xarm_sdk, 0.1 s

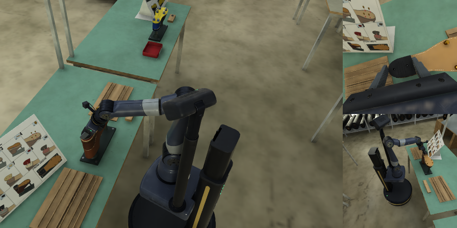R 450 179 222, 53 14 -84, 25 -97 0, 65. Base. Camera -262 831 1318, 28 -64 -72, -88 -48 8
arm.set_servo_cartesian([449.9, 178.7, 221.6, -179.9, -33.0, 14.6])
arm.set_gripper_position(499)
base.move(0.0, 0.0, 0.0)

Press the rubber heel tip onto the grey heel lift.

arm.set_servo_cartesian([450.2, 179.3, 223.3, -180.2, -32.9, 14.8])
arm.set_gripper_position(406)
base.move(0.0, -0.1, 0.0)
